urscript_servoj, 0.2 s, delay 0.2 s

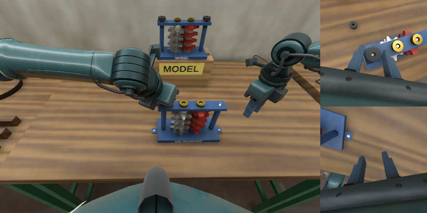R joints 106 61 -112 105 -84 81 12, 443 -308 111, 0 0 -100, 50 -87 0, 35. L joints 96 25 -95 119 -120 71 71, 445 -19 165, 51 -30 -81, -50 -86 0, 38. Torso joints 371. Base. Camera 110 -1 480, 70 -1 -72, -2 -100 0
servoj([1.8565, 1.0691, -1.9557, 1.8384, -1.4735, 1.4106, 0.2145]) # right
rq_move(175) # right
servoj([1.6810, 0.4384, -1.6575, 2.0780, -2.0954, 1.2318, 1.2348]) # left
rq_move(168) # left
set_torso([0.371])
set_base([0.000, 0.000, 0.0000])

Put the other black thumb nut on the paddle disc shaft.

servoj([1.8649, 1.0552, -1.9464, 1.8341, -1.4621, 1.4237, 0.2231]) # right
servoj([1.6866, 0.4505, -1.6518, 2.1010, -2.0899, 1.2415, 1.2420]) # left
rq_move(153) # left
set_base([0.000, 0.000, -0.0001])
